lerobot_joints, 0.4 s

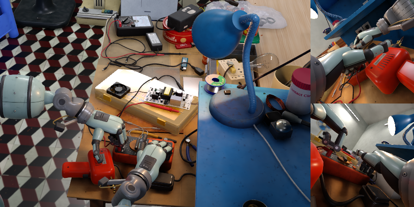R joints 29 10 -50 80 -41 -27 72, 659 41 35, 67 27 -69, 66 22 72, 0, tips 64 91 85, 23 60 117, 5 63 124, -12 58 117. L joints 42 43 -56 90 82 -32 -29, 599 138 28, 21 -28 -94, -58 74 -35, 0, tips 113 -35 63, 21 -42 63, 4 -42 64, -10 -38 59. Torso joints 251. Camera -59 -654 1029, 55 55 -62, 74 -67 6
{"right_j1.pos": 29.2, "right_j2.pos": 9.9, "right_j3.pos": -49.8, "right_j4.pos": 80.3, "right_j5.pos": -41.4, "right_j6.pos": -26.6, "right_j7.pos": 71.6, "right_grip.pos": 0, "right_thumb_x.pos": 64.2, "right_thumb_y.pos": 91.0, "right_thumb_z.pos": 85.1, "right_index_x.pos": 22.6, "right_index_y.pos": 60.4, "right_index_z.pos": 117.1, "right_middle_x.pos": 5.0, "right_middle_y.pos": 63.3, "right_middle_z.pos": 123.6, "right_ring_x.pos": -12.1, "right_ring_y.pos": 58.1, "right_ring_z.pos": 117.4, "left_j1.pos": 42.4, "left_j2.pos": 43.3, "left_j3.pos": -56.4, "left_j4.pos": 89.5, "left_j5.pos": 81.6, "left_j6.pos": -32.3, "left_j7.pos": -28.9, "left_grip.pos": 0, "left_thumb_x.pos": 112.9, "left_thumb_y.pos": -35.2, "left_thumb_z.pos": 62.8, "left_index_x.pos": 21.1, "left_index_y.pos": -42.4, "left_index_z.pos": 63.2, "left_middle_x.pos": 4.2, "left_middle_y.pos": -42.2, "left_middle_z.pos": 63.6, "left_ring_x.pos": -9.9, "left_ring_y.pos": -37.8, "left_ring_z.pos": 58.9, "t1.pos": 250.5}

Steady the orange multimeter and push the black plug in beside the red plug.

{"right_j1.pos": 29.2, "right_j2.pos": 9.8, "right_j3.pos": -49.7, "right_j4.pos": 79.7, "right_j5.pos": -41.2, "right_j6.pos": -26.4, "right_j7.pos": 71.8, "right_grip.pos": 0, "right_thumb_x.pos": 64.2, "right_thumb_y.pos": 91.1, "right_thumb_z.pos": 85.1, "right_index_x.pos": 22.3, "right_index_y.pos": 61.0, "right_index_z.pos": 117.1, "right_middle_x.pos": 5.0, "right_middle_y.pos": 60.8, "right_middle_z.pos": 122.9, "right_ring_x.pos": -12.5, "right_ring_y.pos": 56.3, "right_ring_z.pos": 117.2, "left_j1.pos": 42.2, "left_j2.pos": 43.2, "left_j3.pos": -56.4, "left_j4.pos": 89.1, "left_j5.pos": 82.0, "left_j6.pos": -32.4, "left_j7.pos": -29.3, "left_grip.pos": 0, "left_thumb_x.pos": 112.9, "left_thumb_y.pos": -35.2, "left_thumb_z.pos": 62.7, "left_index_x.pos": 21.0, "left_index_y.pos": -42.4, "left_index_z.pos": 63.2, "left_middle_x.pos": 8.2, "left_middle_y.pos": -37.1, "left_middle_z.pos": 64.6, "left_ring_x.pos": -9.9, "left_ring_y.pos": -38.1, "left_ring_z.pos": 59.5, "t1.pos": 250.4}
